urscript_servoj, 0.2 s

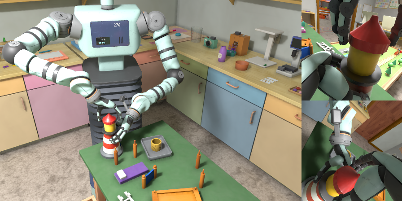R joints 74 50 -83 99 106 -46 -12, 453 -58 917, 1 -2 -100, 14 99 -2, 62, tips 13 2 105, 17 77 105, 4 77 105. L joints 27 23 -51 92 23 -31 93, 454 -52 832, 1 -82 -57, -100 0 0, 55, tips 13 -6 104, 18 -72 105, 3 -74 105. Torso joints 296. Base. Camera 1353 -95 1512, -85 20 -49, 23 97 1
servoj([1.2947, 0.8727, -1.4404, 1.7321, 1.8456, -0.7998, -0.2153]) # right
rq_move(57) # right
set_thumb([0.013, 0.002, 0.105]) # right
set_index([0.017, 0.077, 0.105]) # right
set_middle([0.004, 0.077, 0.105]) # right
servoj([0.4752, 0.3932, -0.8934, 1.6029, 0.4090, -0.5329, 1.6174]) # left
rq_move(82) # left
set_thumb([0.013, -0.006, 0.104]) # left
set_index([0.018, -0.072, 0.105]) # left
set_middle([0.003, -0.074, 0.105]) # left
set_torso([0.296])
set_base([0.000, 0.000, 0.0000])

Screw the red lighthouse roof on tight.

servoj([1.2587, 0.7717, -1.3336, 1.5237, 2.2637, -1.1446, -0.7736]) # right
rq_move(58) # right
servoj([0.4738, 0.3863, -0.8949, 1.5987, 0.4054, -0.5316, 1.6171]) # left
rq_move(130) # left
set_thumb([0.017, -0.051, 0.090]) # left
set_index([0.017, -0.041, 0.098]) # left
set_middle([0.003, -0.054, 0.101]) # left
set_base([0.000, 0.000, 0.0003])
